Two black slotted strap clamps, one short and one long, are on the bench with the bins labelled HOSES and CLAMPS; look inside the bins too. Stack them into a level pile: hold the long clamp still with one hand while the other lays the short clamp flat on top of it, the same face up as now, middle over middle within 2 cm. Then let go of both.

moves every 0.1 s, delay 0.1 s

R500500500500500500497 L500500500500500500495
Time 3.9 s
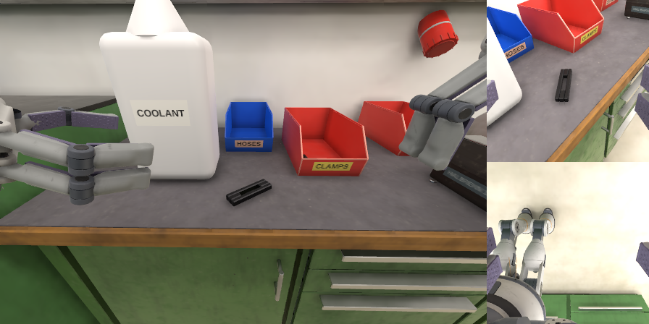C528 R562521290500600500600500499120e606495250 L467520300570529565566511425120e374531231

R499501508501500500500 L502504504498500500500
R498502520503500501490 L505511510496501500489
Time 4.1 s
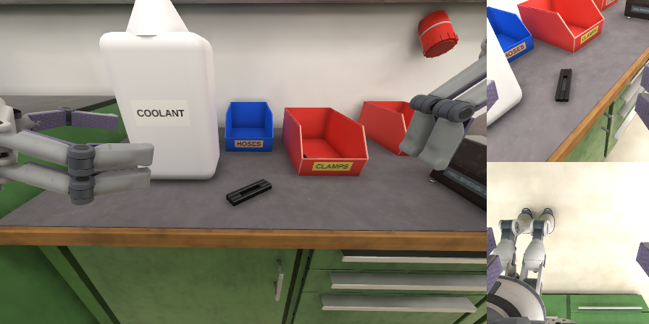C528 R562521291500600501600500499120e606495250 L467521301570530565566511425120e374530232

R497505536505499502500 L508519517493502500500
R497507547508499503490 L510524520492503501482
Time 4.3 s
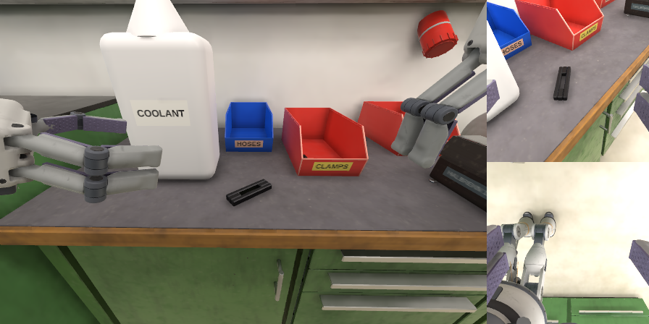C528 R561522295499600502600501499110e605495251 L468523303570531564565508424113e374530233

R498508553510499504500 L511526523490503501500e507493525
R500508555513499504488 L512528525489502501492
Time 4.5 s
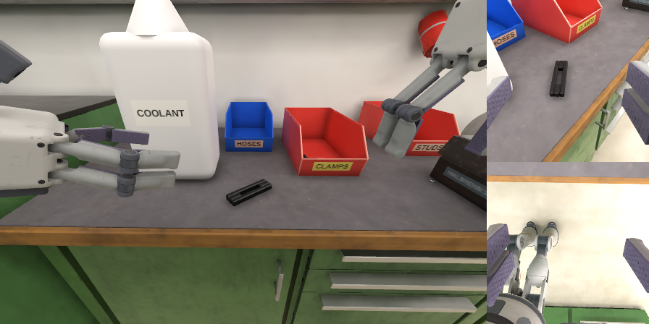C528 R560524307496600509600504500100e602496256 L471529308572537559563503422101e376527239

R503509556515498504500e499512514 L513530526489502500500
R505510555516498505487 L514530526489503501492
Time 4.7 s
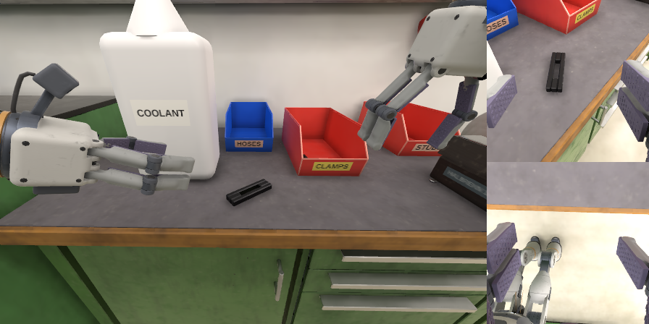C528 R561525318493598517600507502090e601498259 L474535314573542555561497421093e378526245

R506511555516499505500 L513531526489503501500
R506511555517499505489 L514531527489502501493
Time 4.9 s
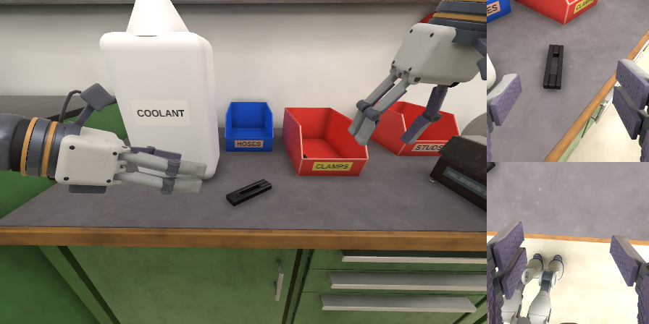C528 R562527327490596524600509503078e601499261 L476540318573546550560492420086e379525248

R505512555517498505500 L512530526489502501500
R504514554516498505492 L511527524490502501495
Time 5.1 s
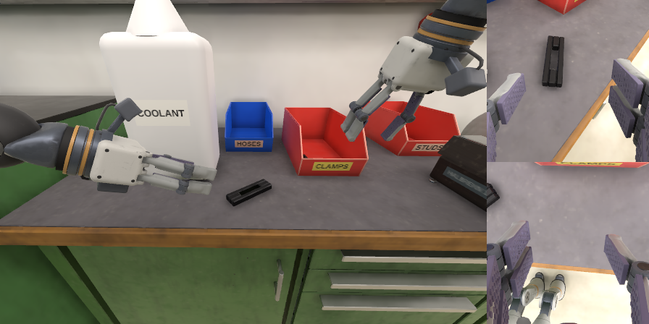C528 R563530340486592536599513506069e601502264 L479548324574551544558485420079e384524257

R501519552514499504500e498518515 L510524521491502500500
R498523550513499503494e496519516 L509521518492501500500
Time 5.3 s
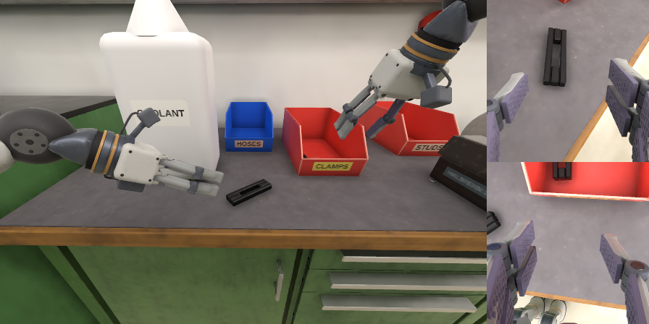C528 R563533348483589542599515508062e600504266 L481552328574553540557481420074e385524260

R495528546512499503500e496521516 L506514512495501500500
R492532544511499503495 L503507506
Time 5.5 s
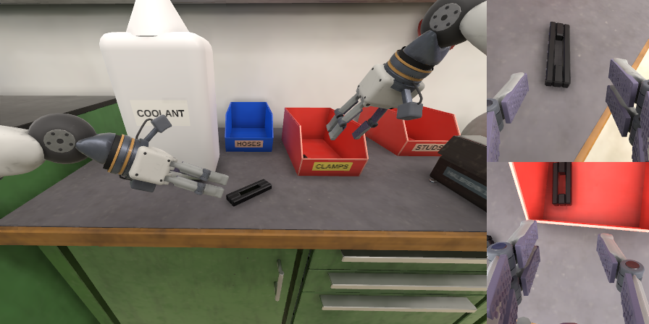C528 R563538358481585549598516509056e599507269 L483556331575555537556476421074e388525264

R490534541510500503500
R489535540509500502497
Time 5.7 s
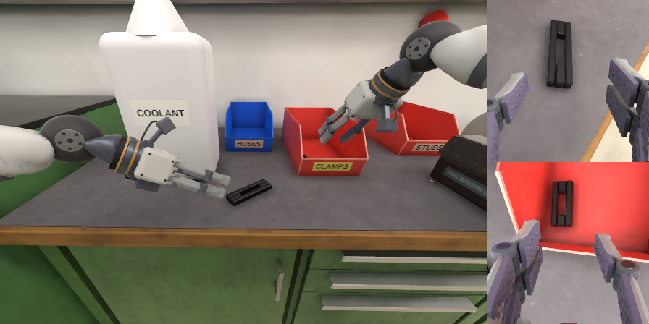C528 R561544366479582554598518511051e597512273 L483556332575555536556476421074e389526266

R491532535508500502500
R493526528507500502500
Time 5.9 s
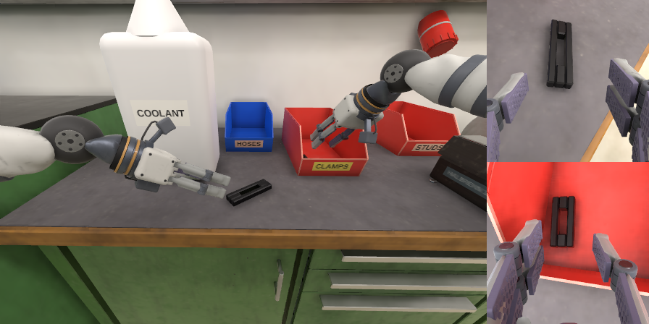C528 R558553376478578558598519512048e593517279 L483556332575555536556476421074e389526266

R496516518
hold
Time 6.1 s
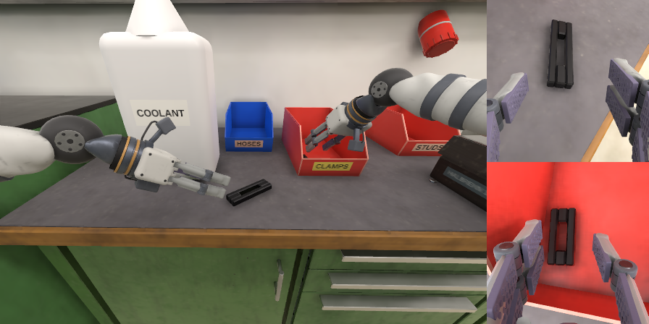C528 R557557380477576561597519513048e591520281 L483556332575555536556476421074e389526266

hold
R500500500501500500500
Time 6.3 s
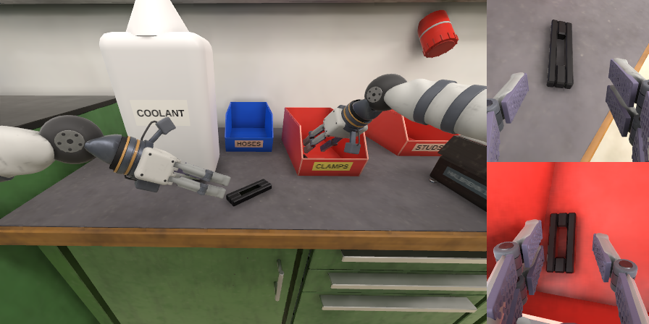C528 R557557380477576561597519513048e590520281 L483556332575555536556476421074e389526266

hold
hold
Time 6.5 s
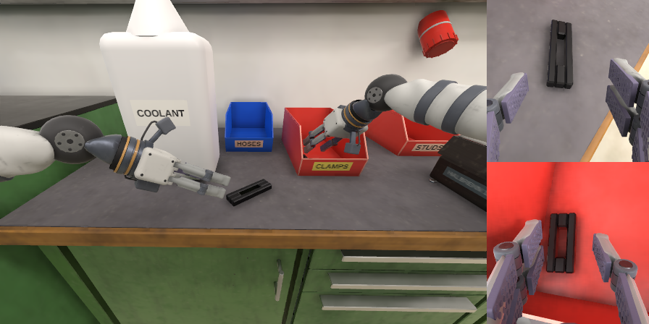C528 R557557380477575562597519513048e591520281 L483556332575555536556476421074e389526266

R497506503 L506508505500500500491
R494512506 L513516509500500500483
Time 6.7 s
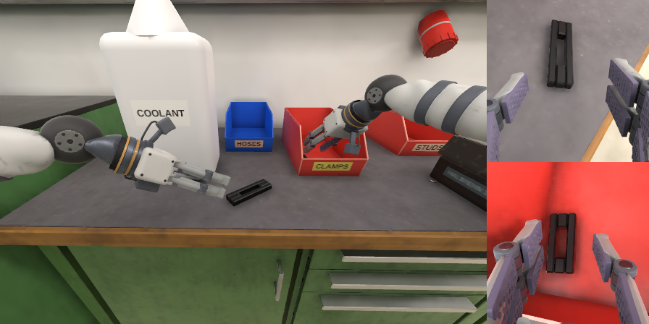C528 R557557380477575562597519513048e591520281 L483556332575555536556476421074e389526266

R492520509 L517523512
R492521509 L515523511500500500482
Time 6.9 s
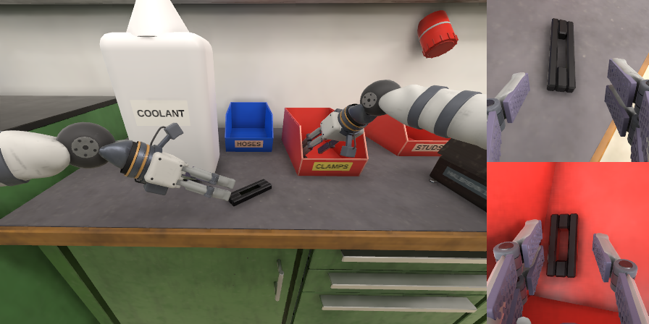C528 R555561382477575562597519513048e589522282 L487562335575555536556476421058e393527270

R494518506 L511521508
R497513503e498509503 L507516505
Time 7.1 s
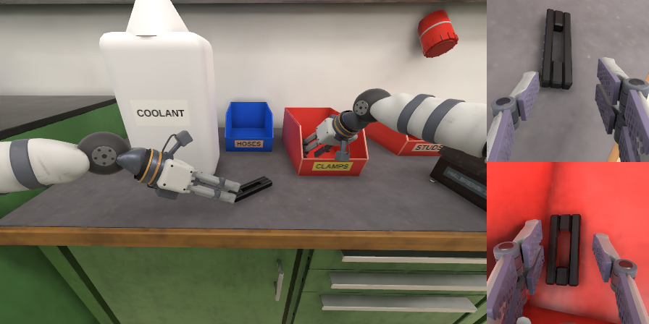C528 R554565384477575562597519513048e588523283 L489565336575556536556476421054e394528272

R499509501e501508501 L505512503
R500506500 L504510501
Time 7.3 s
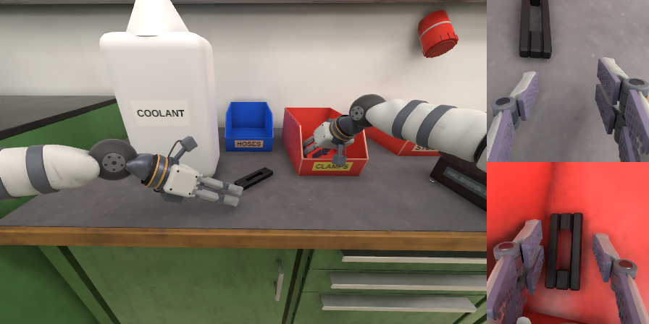C528 R554567384477575562597519513048e587525284 L491568337575555536556476421054e395529273

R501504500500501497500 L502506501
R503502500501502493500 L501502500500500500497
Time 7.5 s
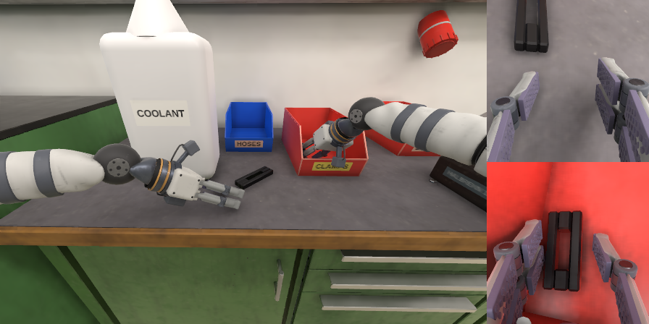C528 R554568384478575562598518513048e587526284 L491570337575555536556476421054e396530274

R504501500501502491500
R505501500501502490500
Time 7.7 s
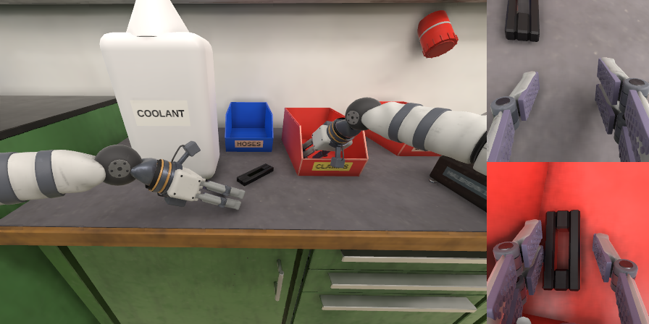C528 R555568384484576563599512511048e586525284 L492570337575555536556476421054e396530274

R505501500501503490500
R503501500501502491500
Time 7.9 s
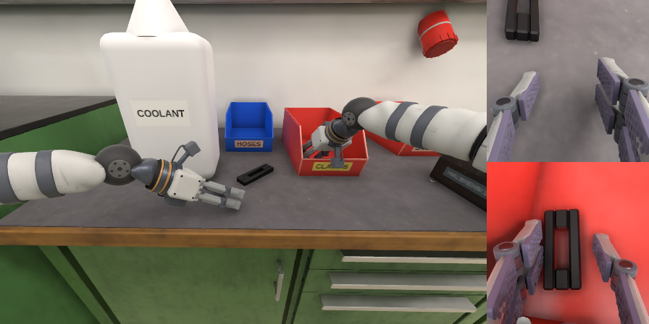C528 R555569384489577563599506510048e586524284 L491570337575555536556476421051e396530274

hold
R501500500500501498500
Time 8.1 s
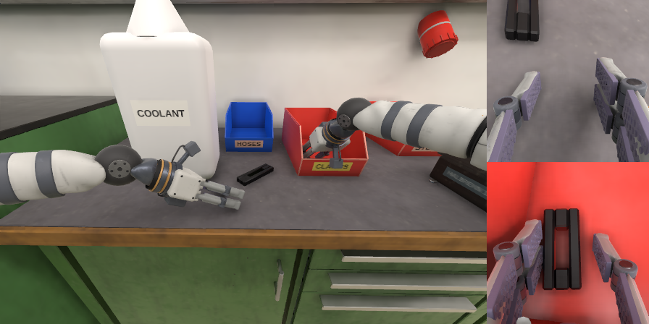C528 R556569384494577564600500509048e584522285 L492570337575555536556476421051e396530274

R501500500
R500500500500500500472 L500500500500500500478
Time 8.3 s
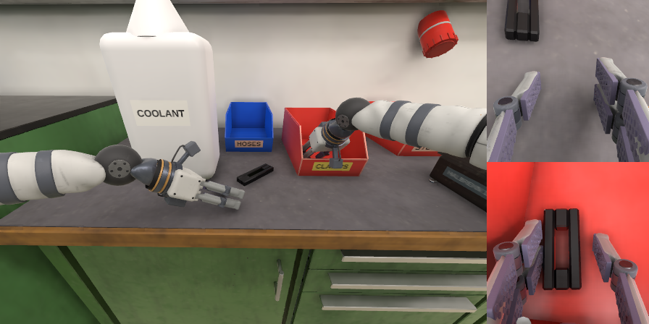C528 R556569384495577564600500508048e584522285 L491570337575555536556476421051e396530274

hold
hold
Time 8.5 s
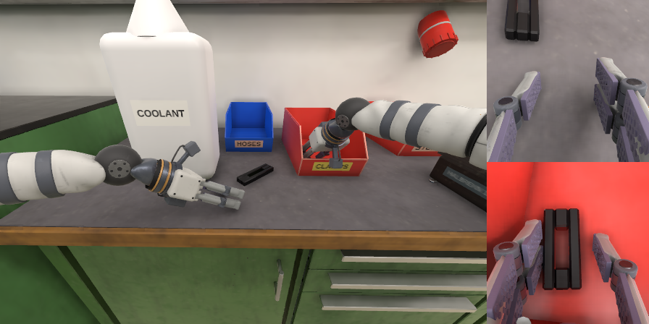C528 R556569384494577564600500509048e584522285 L491570337575555536556476421050e396530274

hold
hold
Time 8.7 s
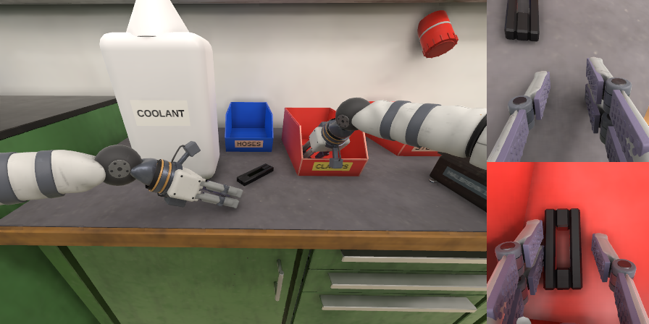C528 R556569384494577564600500509035e584522285 L491570337575555536556476421029e396530274

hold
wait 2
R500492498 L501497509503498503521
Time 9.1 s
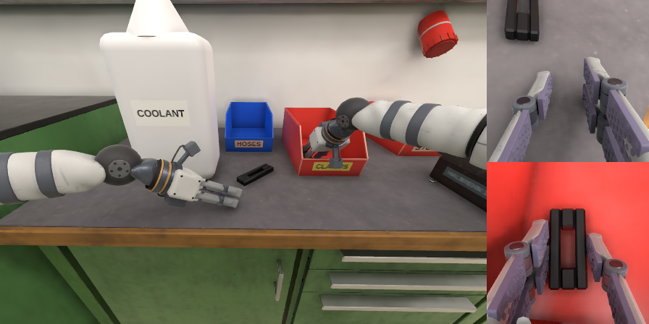C528 R556569384494577564600500509035e584522285 L491570337575555536556476421029e396530274

R502483496 L503494518506496505500
R506469491 L505490526509494507500
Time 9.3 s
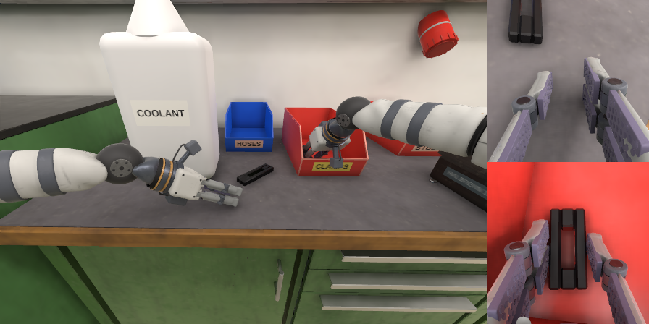C528 R556566383495577564600500509035e585520284 L492569341572556540558481421032e398527276

R511462486 L506490529510493508500
R514459484 L507494529509494508500
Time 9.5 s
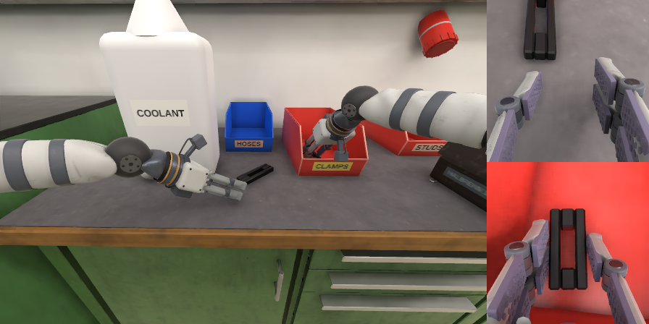C528 R557561382495577564600500508035e586519283 L493568345569557545561487422050e400525277

R515460482e516485485 L508499526507495506500
R512459478499497500500 L509505521504497503500
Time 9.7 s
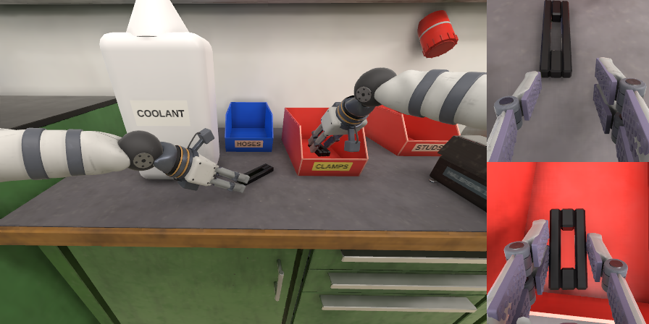C528 R560553378494576564600500509035e589515280 L494567351564558550565494424050e405521279

R506458474498494499500 L509507516
R493465472497489499500 L507506510
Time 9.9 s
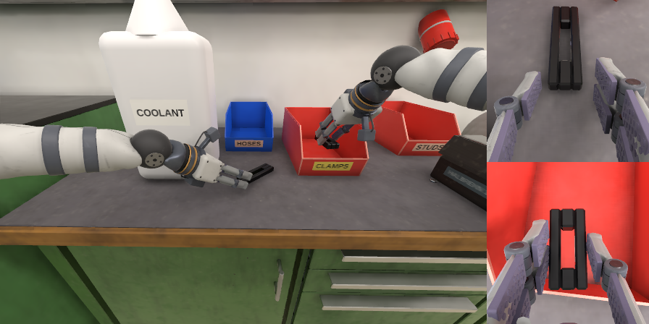C528 R563544373493577564599500511035e592512276 L496568354563558552566497425050e409520281

R479477471496484499500 L504504507501499500479
R470488473496481499500
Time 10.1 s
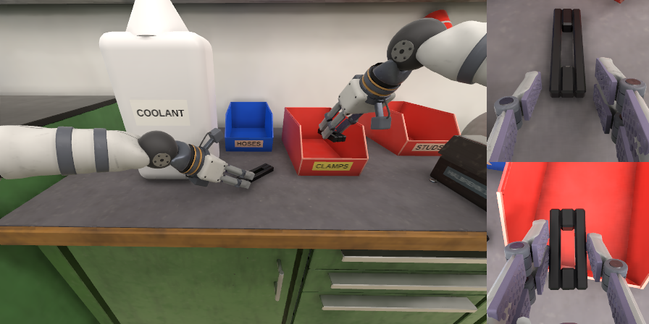C528 R561538368489578561598500519035e594508273 L498569356562558553566497425050e411521283

R466494475497481499500
R464500480498481499500e500503502 L500500500500500500500
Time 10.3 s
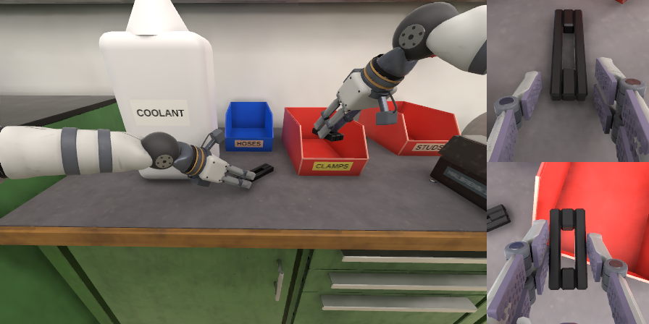C528 R554536363482580557595499532035e595507272 L498569357562557553566498425050e412521284

R463503484498481500500
R463509491499481501500 L500501500
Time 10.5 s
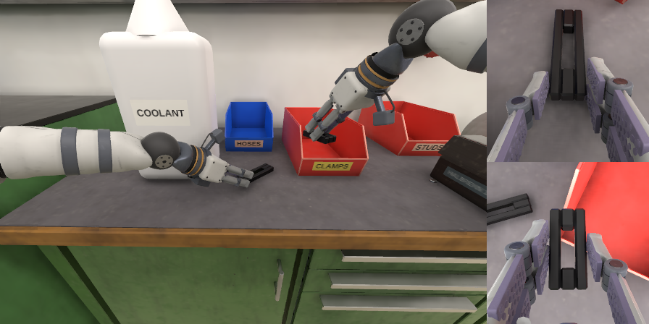C528 R546537358473581552589499546035e595508273 L498569357562557553566498425036e412521284

R462513496499481501500
R461519504500480502500 L500501500500500500492
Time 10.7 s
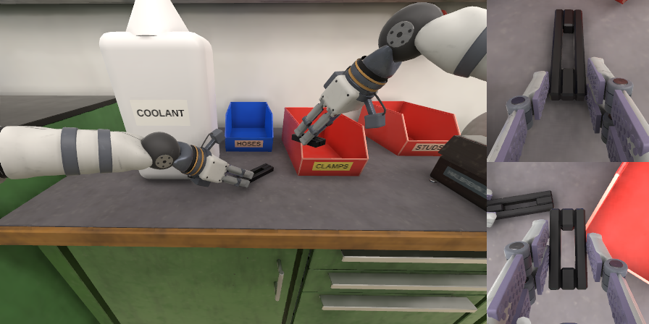C528 R538540357466581548582500557035e593509275 L498569357562557553566498425036e412521284

R460523511501481502500
R461528516502482502500
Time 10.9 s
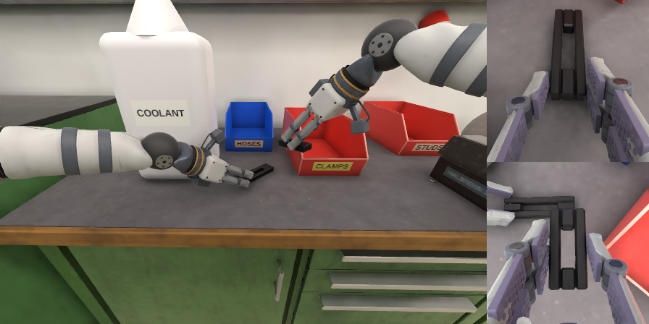C528 R532543358461581544575501566035e591510277 L498569357562557553566498425036e412521284

R461529518503483503500
R464529518504484503500e473528521 Le500500501
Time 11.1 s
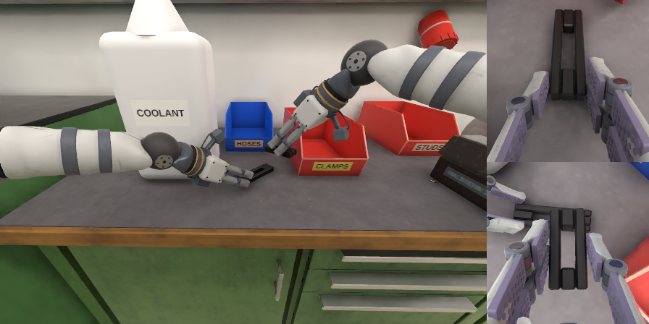C528 R524548362455580539567501575035e586514281 L498569357562557553566498425036e412521284

R469527516504486503500
R478523512503490502500
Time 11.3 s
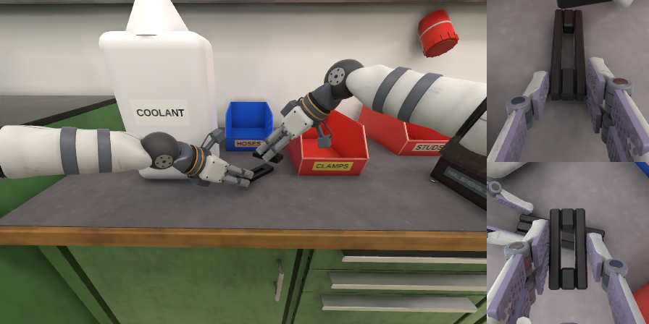C528 R516555365448578534556501583035e577522287 L498568356562557554566498425036e412521283

R487516508
R495510503501499501500
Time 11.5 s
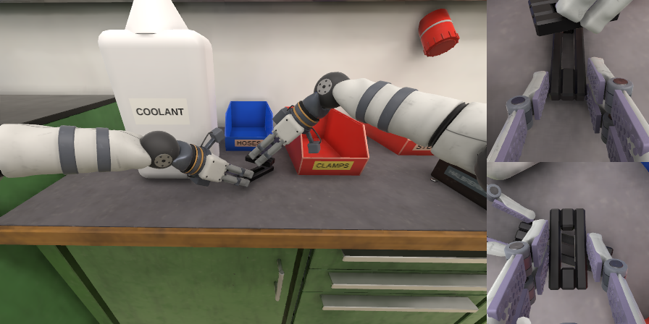C528 R513559367445577533552501585035e575524288 L498568356562557554566498425036e412521283

R499504501
hold
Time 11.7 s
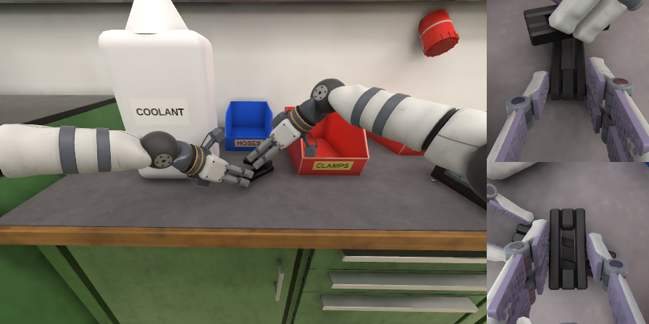C528 R512560367445577533552500585035e574525289 L498568356562557554566498425036e412521283

R500499500
hold
R500502500
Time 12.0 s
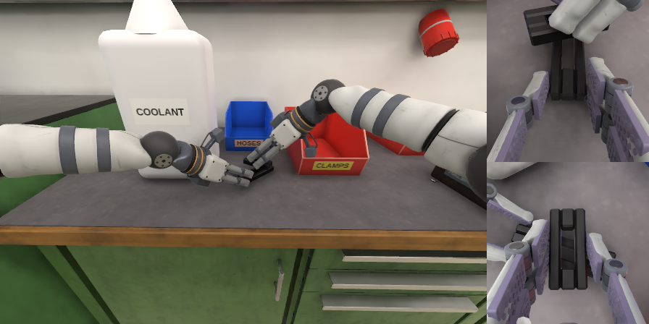C528 R512560367445576533552501585035e575525289 L498568356562557554566498425036e412521283

R501506499
R501509498500501500500
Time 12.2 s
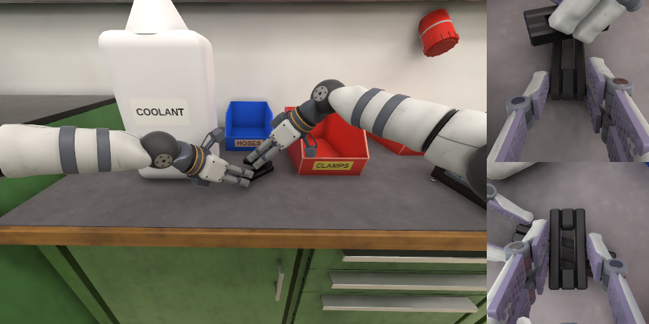C528 R512560367445576533552500585035e575525289 L498568356562557554566498425036e412521283

R501509499
R501507500501501500500
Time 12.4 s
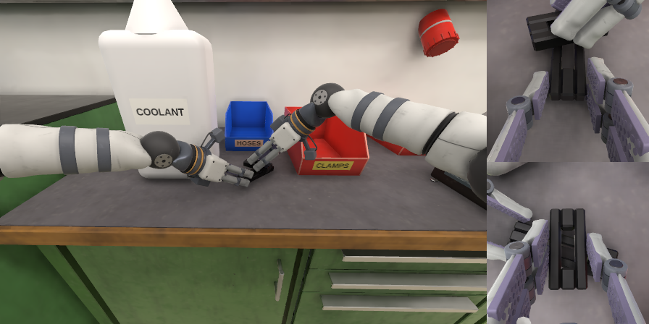C528 R512562367445577534553500585035e576526288 L498568356562557554566498425036e412521283

R501505500
R501503500500501500514
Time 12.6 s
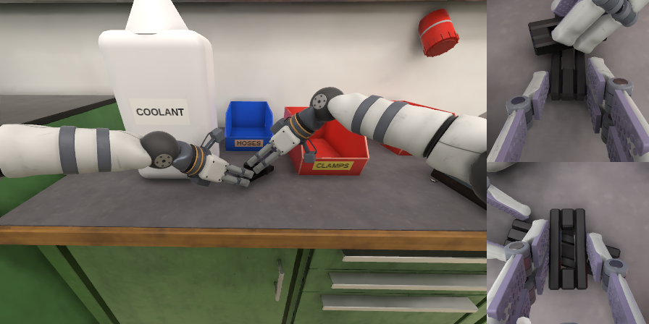C528 R513564367445576534553500585035e576526288 L498568356562557554566498425036e412521283

R500502500
hold
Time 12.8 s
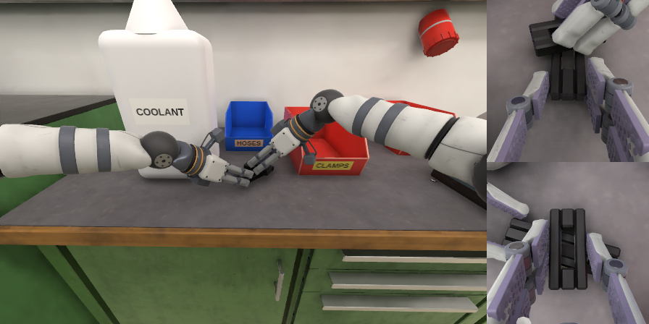C528 R513564367446576535554500584035e577526288 L498568356562557554566498425036e412521283

hold
hold
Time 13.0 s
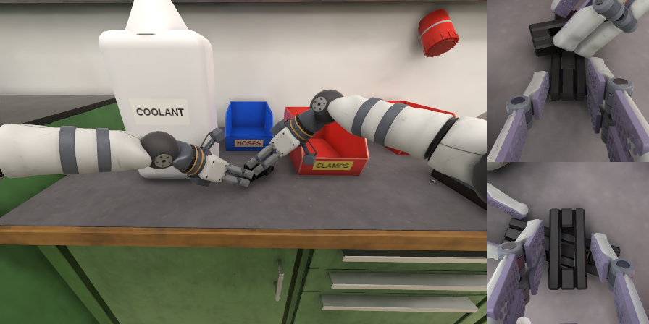C528 R513565367446576535554500584050e577527288 L498568357562557554566498425036e412521283

hold
R500500500
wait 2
R500494500 L500501500500500500514
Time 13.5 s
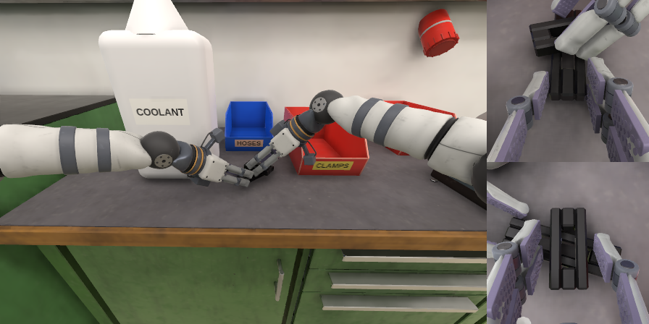C528 R513565367446576535554500584049e577527288 L498568356562557554566498425036e412521283

R501486499500500500504
R505478496
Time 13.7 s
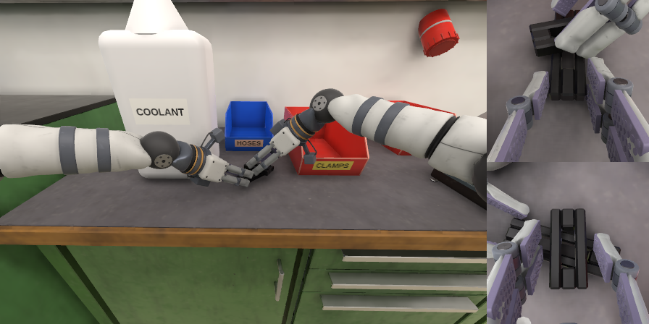C528 R513563367446576535554500584050e577526288 L498568356562557554566498425036e412521283

R511473492500500500512 L499500499
R519472485 L496495495
